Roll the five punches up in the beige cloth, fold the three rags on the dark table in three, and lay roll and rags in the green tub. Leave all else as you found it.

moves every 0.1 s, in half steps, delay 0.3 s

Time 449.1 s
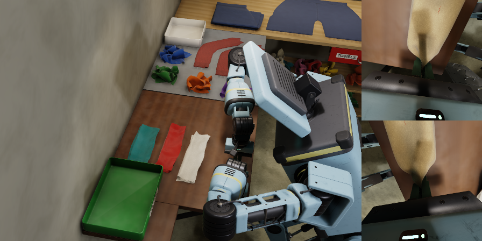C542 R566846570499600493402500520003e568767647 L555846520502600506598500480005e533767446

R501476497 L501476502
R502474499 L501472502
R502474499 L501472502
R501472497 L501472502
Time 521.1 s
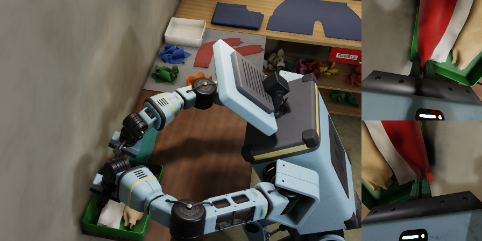C542 R445823553463593505409463519004e528769595 L436823503466594510592535481010e510763443

R529520495497500488500 L511518498497500488500
R534522494496500486500 L512522497496500486500
R537528492496500486500 L512528497496500486500e493506516
R533534492497500488500 L512530497496500486500e493508516
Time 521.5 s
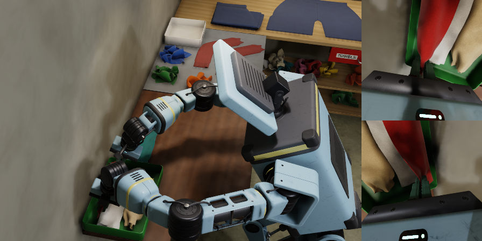C542 R447829552466594504408466519004e528772596 L437828502472596509594529481010e508766445

R526536494499500487500 L511530498497500488500e491512517
R519534496497500488500 L511530498497500488500e493512516
R511526496497500490500 L508524498498500489500
R506522499499500494500 L506520499
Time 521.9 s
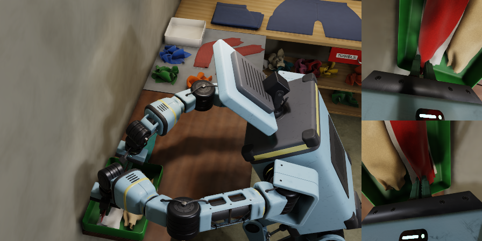C542 R455835551475597502405475520004e528775598 L439834502482598506596519480010e507768448

R502512499 L502512499500500496500
hold
hold
hold
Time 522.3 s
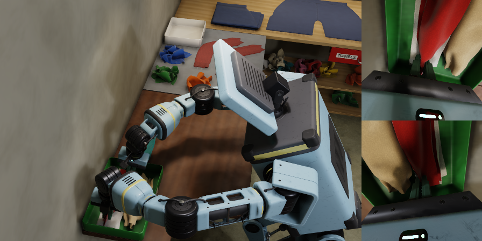C542 R457841550482598501404483520004e528778597 L441839502489599505597512480010e506770450

R497504502 L498504501499500498500
R492504502 L497508502498500497500
R492504502 L495508503499500494500
R494502501500500500506 L497506502500500496514
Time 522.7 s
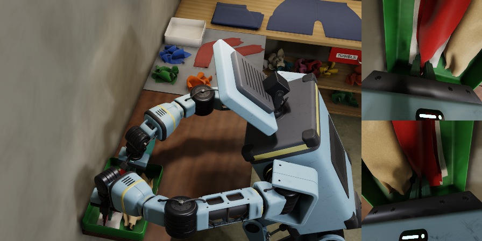C542 R457841550482598501404483520004e528779596 L441840502491599505597510480010e506771451

L497502499
hold
hold
R500498500500500500509 L500500500500500500516
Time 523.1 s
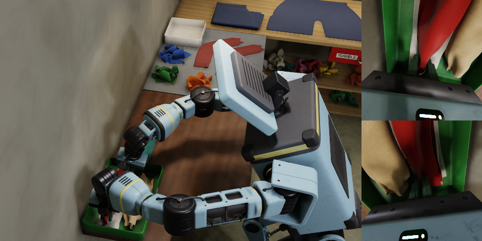C542 R456842550483598501404483520009e528779595 L440841502493600504598507480024e505772454

hold
hold
hold
R500500500500500500504 L500500500500500500516
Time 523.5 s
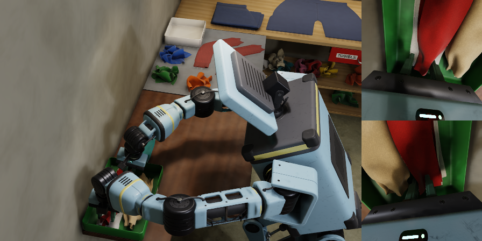C542 R456842550483598501404483520018e528779594 L440841502493600504598507480040e505772454

hold
hold
hold
L500500500500500500512
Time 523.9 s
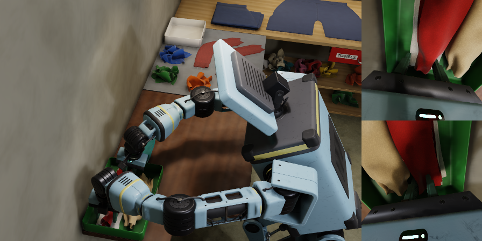C542 R456842550483598501404483520022e528779595 L440841502493600504598507480056e505772454

hold
hold
hold
hold
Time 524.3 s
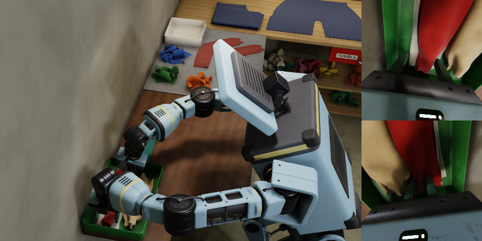C542 R456842550483598501404483520022e528779595 L440841502493600504598507480068e505772454

hold
R502496499 L503496501
R506490499 L506492499
R509478499 L508482498
R511468498 L506474499
R512456505 L504466500
R512448509 L505462497
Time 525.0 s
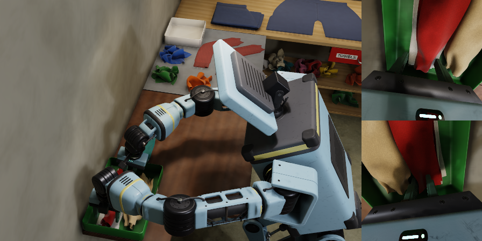C542 R457840550483598501404483520022e528778595 L441840502494600504598507480068e505771453

R509448516 L503464498
R505454516 L502472496
R502468515 L501482497
R503482510 L500486500
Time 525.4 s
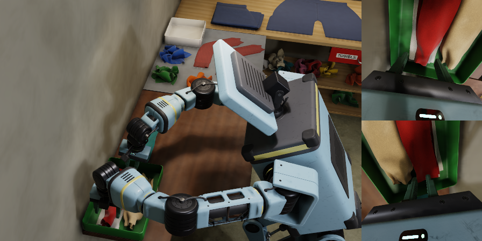C542 R459829552482598501404483520022e528771601 L442832501493600504598507480068e506767451

R500492504
hold
R500500500
hold
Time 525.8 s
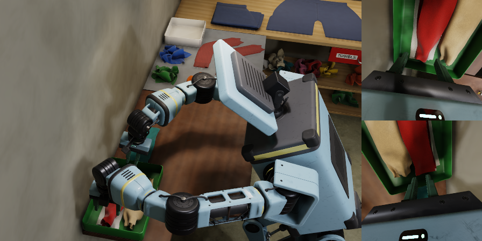C542 R460824554483598501404483520022e528769604 L442829501493600504598507480068e506766451

L500502500499500498480
L500506500500500496500
L500512500499500494461
L500516500
L500520500499500498474
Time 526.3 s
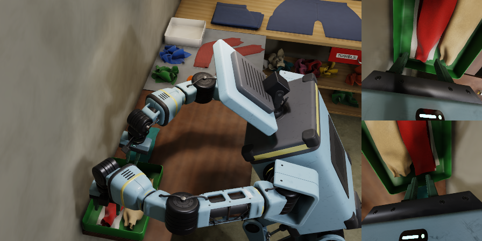C542 R460824554483598501404483520022e528769604 L442829501494600504598507480067e506766451

L500522500
L500524500
L500524500
L500522500500500500503
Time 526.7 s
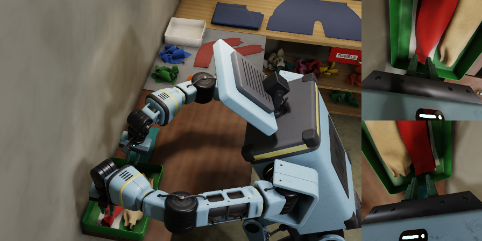C542 R460824554483598501404483520022e528769604 L442832501497600503598504480014e505768453

L500518500
L500516500500500500505
L500512500
L500512500500500500506
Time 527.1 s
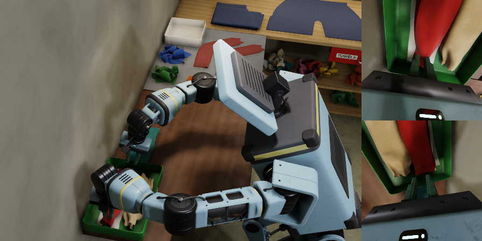C542 R460824554483598501404483520022e528769604 L442837501497600503598503480015e505770453

L500510500
L500510500
hold
L499506498
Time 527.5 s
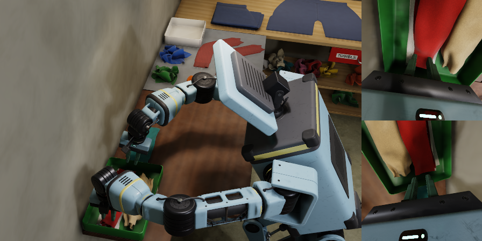C542 R460824554483598501404483520022e528769604 L442840501497600503598503480026e505772453

hold
L500504500500500500503
hold
hold
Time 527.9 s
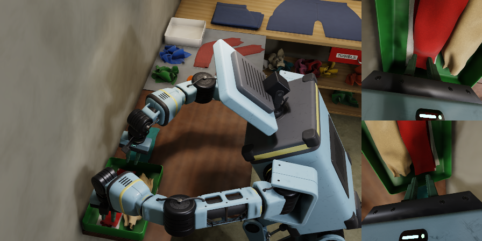C542 R460824554483598501404483520022e528769604 L442841501497600503598503480026e505772454

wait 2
L499504498500500500505
L497504499500500500511
L496504500
L494502501500500500506
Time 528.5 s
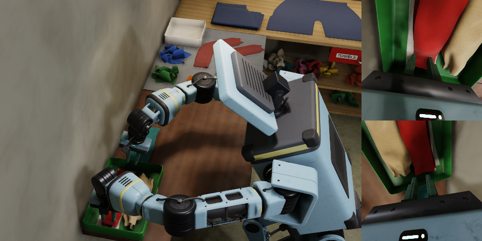C542 R460824554483598501404483520022e528769604 L442841501497600503598504480029e505772454

L494500501
L494500501500500500503
L494500501
hold
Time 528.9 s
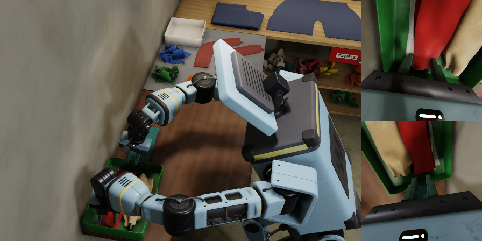C542 R460824554483598501404483520022e528769604 L441842501497600503598503480046e505773454

L498500501
hold
hold
L502484499501500502500
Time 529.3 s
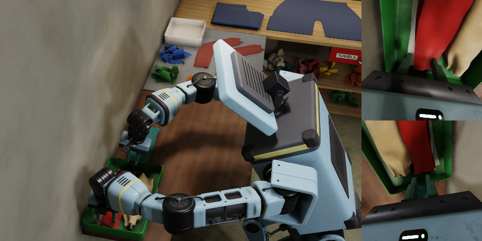C542 R460824554483598501404483520022e528769604 L440842502497600503598503480049e504773456

L504466500502500503500
L510448501501500506500
L515442505501500506500e508460479
L516444504503500505500
L517456506502500503500
